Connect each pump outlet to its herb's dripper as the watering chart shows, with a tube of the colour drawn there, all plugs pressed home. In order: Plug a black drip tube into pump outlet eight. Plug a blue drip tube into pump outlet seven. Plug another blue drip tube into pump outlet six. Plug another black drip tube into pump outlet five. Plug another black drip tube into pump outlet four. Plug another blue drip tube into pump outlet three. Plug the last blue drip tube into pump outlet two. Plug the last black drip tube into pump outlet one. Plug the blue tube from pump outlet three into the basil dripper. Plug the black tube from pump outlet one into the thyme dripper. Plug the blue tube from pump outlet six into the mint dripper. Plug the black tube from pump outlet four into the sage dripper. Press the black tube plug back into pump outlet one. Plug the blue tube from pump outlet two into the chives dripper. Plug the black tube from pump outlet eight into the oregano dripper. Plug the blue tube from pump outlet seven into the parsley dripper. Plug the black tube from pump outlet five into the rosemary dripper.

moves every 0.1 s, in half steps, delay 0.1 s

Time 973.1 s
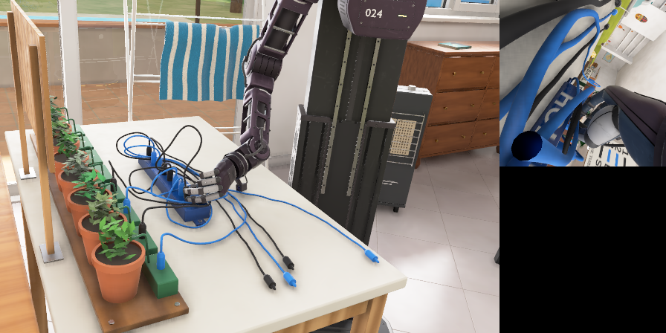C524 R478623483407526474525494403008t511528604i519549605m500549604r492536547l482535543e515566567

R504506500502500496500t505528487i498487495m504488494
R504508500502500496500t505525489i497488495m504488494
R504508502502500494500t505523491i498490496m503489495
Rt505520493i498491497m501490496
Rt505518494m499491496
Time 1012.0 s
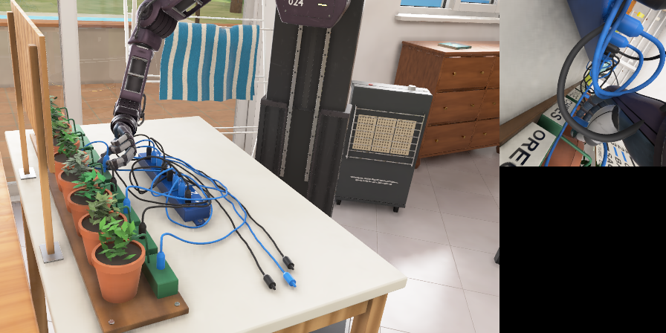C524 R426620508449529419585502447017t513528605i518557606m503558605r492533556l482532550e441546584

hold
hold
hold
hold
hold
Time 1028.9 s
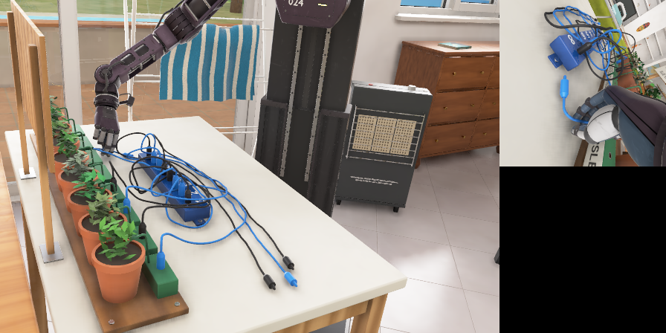C524 R413631552476596486549499413011t513528605i521551606m506552605r492535552l482533548e457551604

Ri499501500l500500501
hold
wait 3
R500498500
R504486500
R506474502
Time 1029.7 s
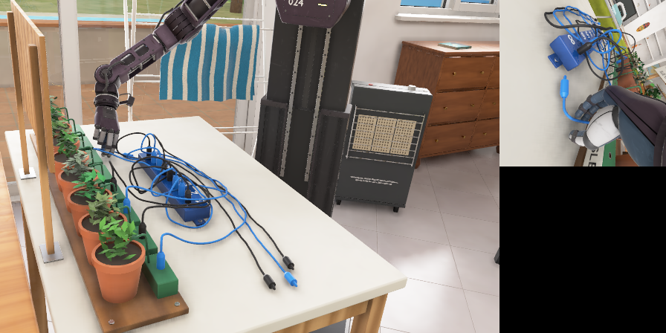C524 R413631552476596486549499413019t513523605i520555605m506555605r492534556l482533550e456551604

R510468502500508498500
R510472502500518492500
R508480502498528488500
R506486500498534486500
R508490500498536484500
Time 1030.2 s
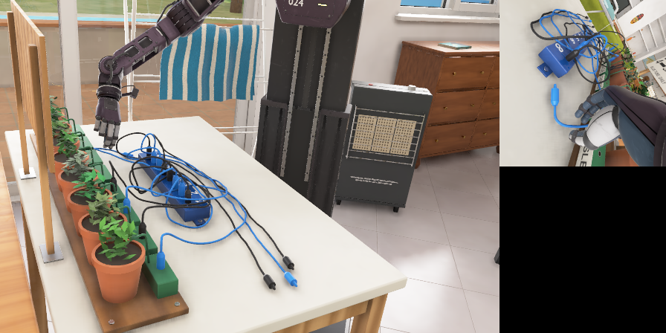C524 R415625553480597488537496407019t513523605i520555605m506555605r492534556l482533550e458546612

R508492500498536484500e514500514
R510492500498536484500
R510494500498536486500
R510494502498536486500
R510496502498536484500
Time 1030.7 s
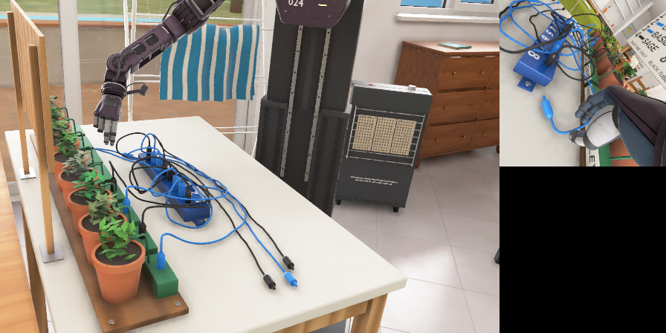C524 R417623554489599491508492401019t513523605i520555605m506555605r492534556l482533550e460545615

R510496500498536484500
R510498500498534484500
R510498502498536486500
R512498502498536486500
R510498502498532486500e500488510
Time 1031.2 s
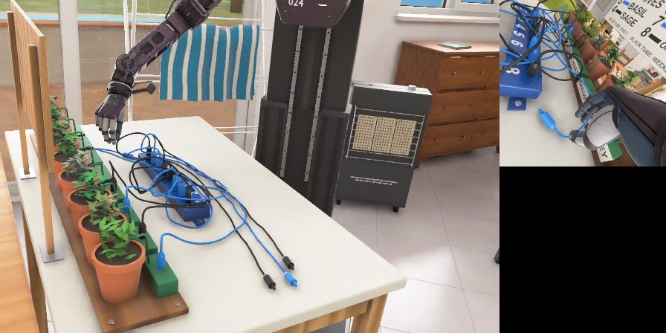C524 R419623555501600491473492404019t513523605i520555605m506555605r492534556l482533550e461541619

R508498500498526488500e500490506
R508498500498520492500
R506498498500514494500
R504498498500508496500
R502500498
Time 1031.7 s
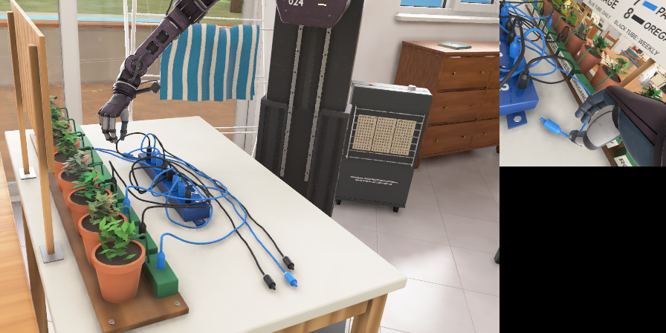C524 R421622555508599489455494411019t513523605i520555605m506555605r492534556l482533550e460539620

hold
hold
hold
R514506494500498500500
R526516490500496500500
R534526486500494500500
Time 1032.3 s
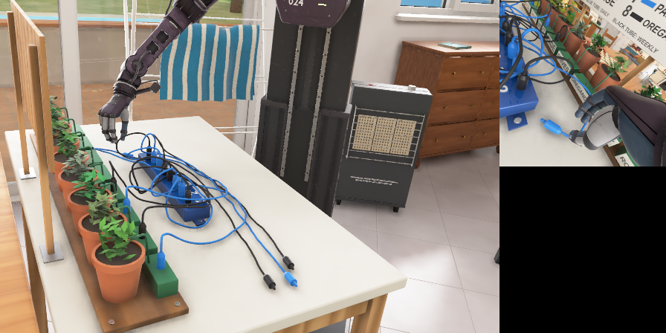C524 R423623555508599489455494411019t513523605i520555605m506555605r492534556l482533550e461540620

R534532486500494500500
R524534490
R514532492502498500500
R504524496
R502516498
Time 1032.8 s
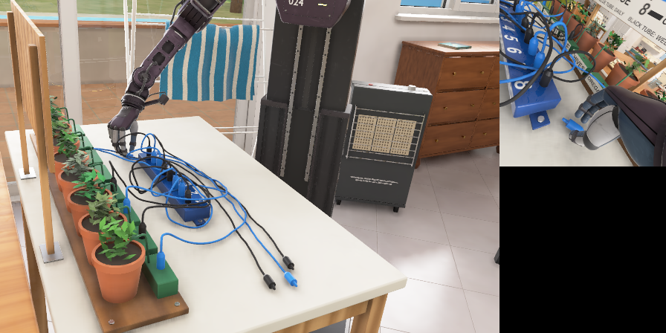C524 R428631553509599489458494410019t513523605i520555605m506555605r492534556l482533550e464545618

hold
R502504498t499501500
hold
hold
Rt499504500i500495500m500496500
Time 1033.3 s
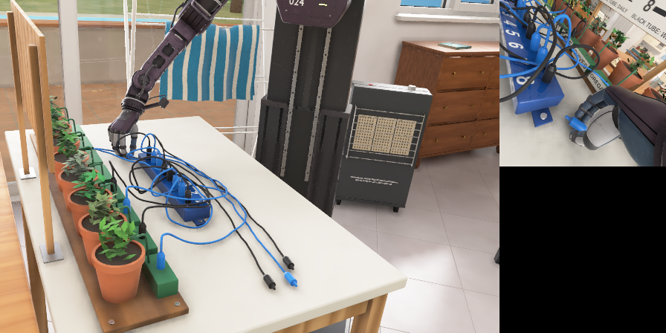C524 R428632553509599490458494409019t513524604i520555605m506555605r492534556l482533550e464546617

hold
Rt499501500i500499500m500499500
Rt500507498i499498499m499498499r500500499
Rt500513496i499495498m499495498r500500498l500500498
Rt501518494i499492497m499492497r500500497l501500498
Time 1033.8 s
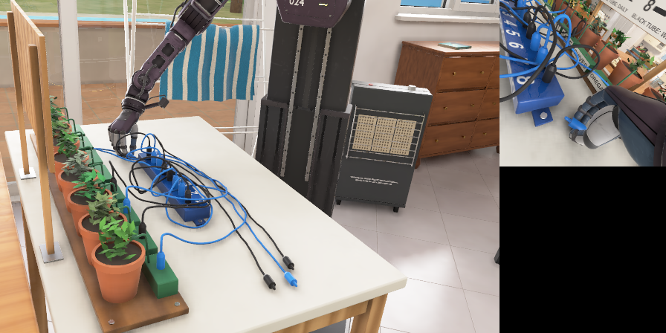C524 R428632553509599490458495409015t513525604i520552605m505552605r492534555l482533550e464546617

Rt501515495i499493498
Rr500500498l501501498
Rr500500498
Rr500500498l500500498
Rr500500498l500500498
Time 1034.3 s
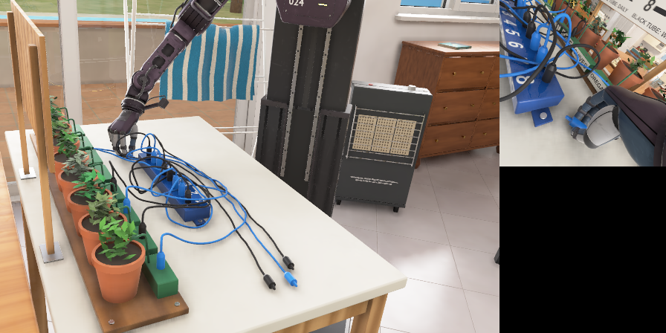C524 R428632553509599490458494409010t513528604i519550605m505550604r492534551l482533546e464547617

hold
R500498498r500500498l500500498
R500490498
R498476500
R498462500r500501499l500501499
R496452500
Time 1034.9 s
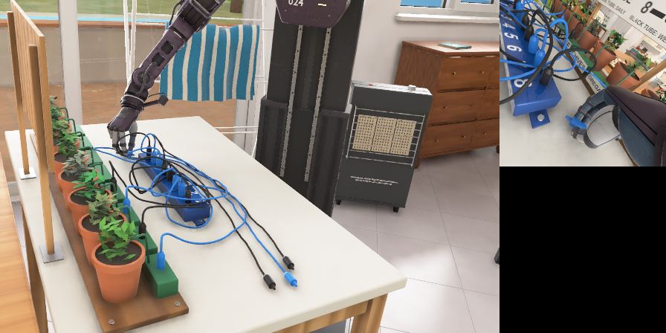C524 R427630553509599490458494409009t513528604i519550605m505550605r492533549l482533544e463545618

R498448500e486462520
R498456498e498476518
R500476498r500501499l500501499e502490510
R502492498
R502498496
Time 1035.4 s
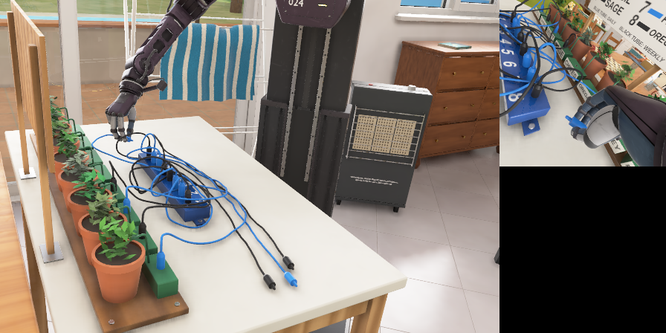C524 R427620554509599490458494409009t513529604i519550605m505550605r492535548l482535543e460537622

hold
Rr499501499
hold
hold
hold
R502498496
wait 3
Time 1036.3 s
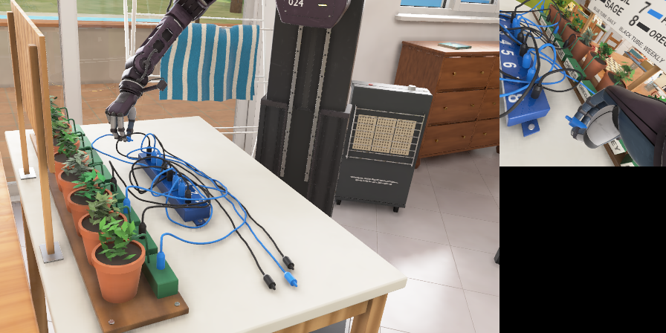C524 R427620553509599490458494409009t513529604i519550605m505550605r491536547l482535542e460537622

R504484494496492506500e512500508
R504466492494486514500e524500516
R506452494492480520500e526494522
R506448494490474524500
R506450490488472526500
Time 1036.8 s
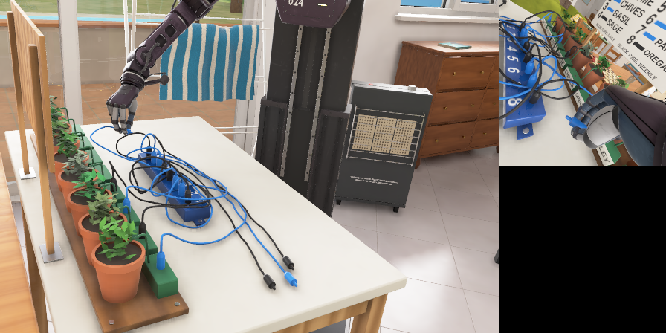C524 R427612552498599485472485405009t513529604i519550605m505550605r491536547l482535542e465535626

R504456488486472528500
R506462488486474528500
R506466488486474528500
R506468484486476530500
R504472484486476530500
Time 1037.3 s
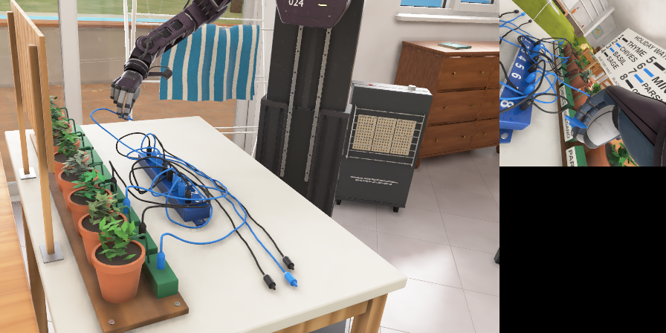C524 R427602549479593471499470405009t513529604i519550605m505550605r491536547l482535542e475540628

R504476482486476530500
R504478480486478530500t501513496i499492497
R504480478486478532500
R504480478486480534500
R504484476486480534500
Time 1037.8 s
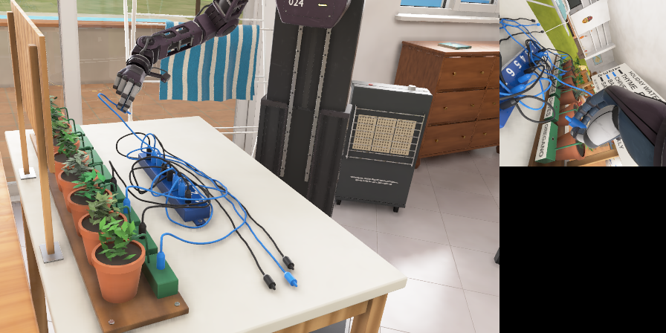C524 R427596544463581454527462411009t513528604i520550605m505550605r491536547l482535542e484549625

R504486474486482534500
R502490472488482534500
R502490470488482534500
R502492468488482534500
R502496466488484534500
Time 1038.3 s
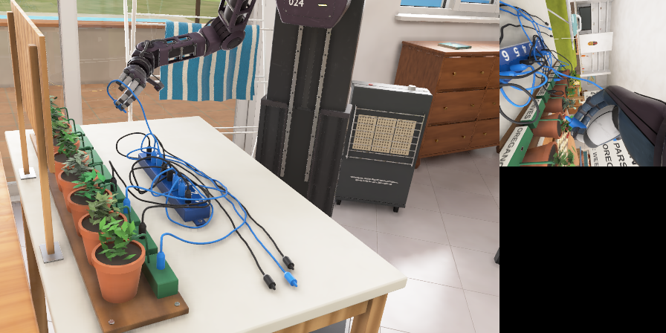C524 R427593538451563440549463421009t513528604i520550605m505550605r491536547l482535542e488555620

R500498464490484534500
R500500462490484536500
R500502458490484536500
R500506454490484536500
R498510448492484536500
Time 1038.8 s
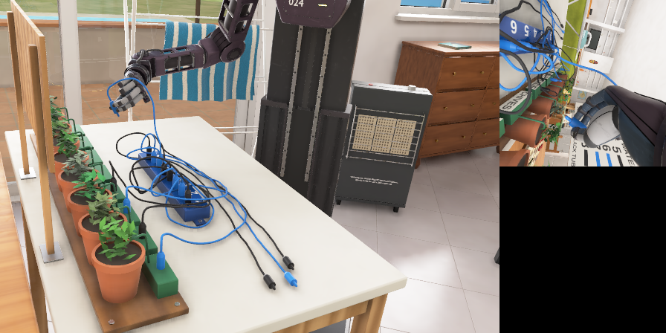C524 R427592529444541428569475432009t513528604i520550605m505550605r491536547l482535542e489563611

R496518444492486536500
R494530438492486536500
R497542432494486536500
R497552436496486532500
R498560446496490524500
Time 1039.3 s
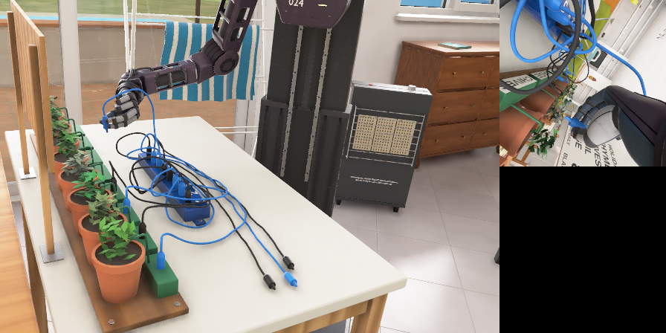C524 R426600512446516418583496444009t513528604i520550605m505550605r491536547l482535542e483571593

R500552462498494514500
R502540474
R502522488
hold
hold
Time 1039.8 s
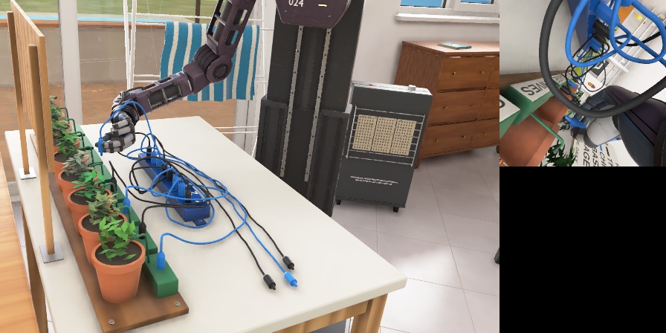C524 R426608506447511416585500447009t513528604i520550605m505550605r491536547l482535542e481572584

R502500500
hold
R502506498
R502516500498500500500
R502524500
R502528498
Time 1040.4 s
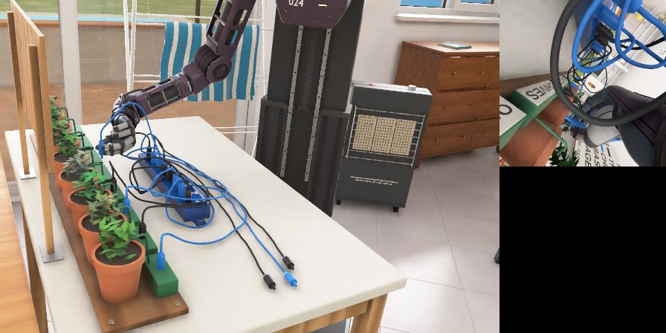C524 R426611506447511416585500447009t513528604i520550605m505550605r491536547l482535542e480572583

R502528498
R502526500
R500518500500500502500
R500512500
R502506498
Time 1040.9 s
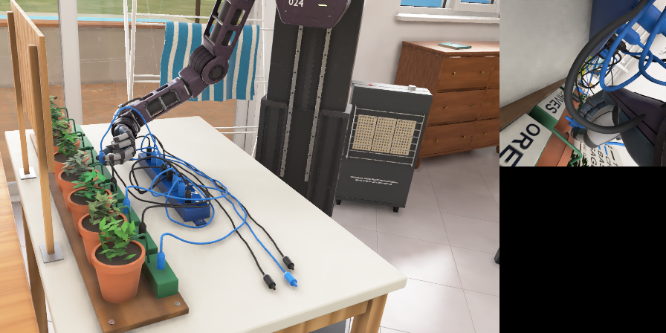C524 R426617506447510416585500447009t513528604i520550605m505550605r491536547l482535542e478572579

hold
R502500498
hold
hold
hold
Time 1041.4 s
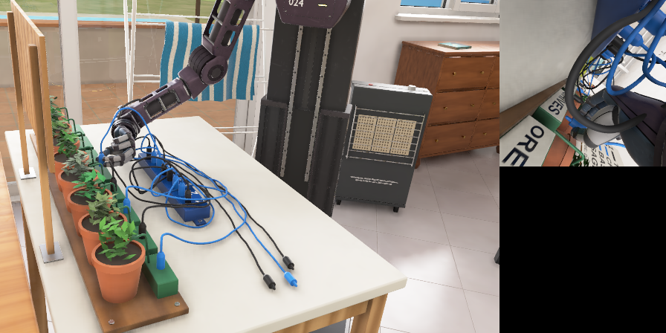C524 R426617506447510416585500447009t513528604i520550605m505550605r491536547l482535542e478572579

hold
R502500502
hold
hold
hold
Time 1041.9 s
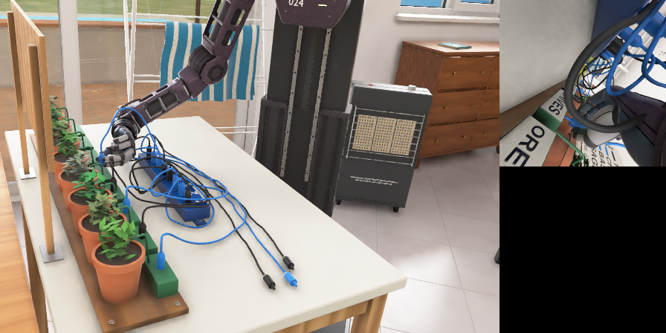C524 R426618507447510416585500447009t513528604i520550605m505550605r491536547l482535542e478572579

R502500498
R502504498
R502506500
R502506500
R502506500
R502506500
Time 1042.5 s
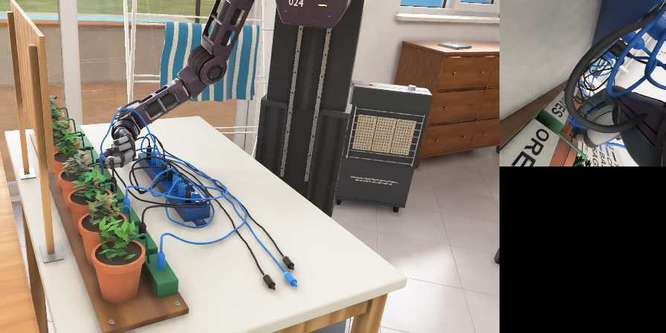C524 R426619507447510416585500447009t513528604i520550605m505550605r491536547l482535542e477572578

R502506500
R502506500
R502506498
R502506498
R502506500
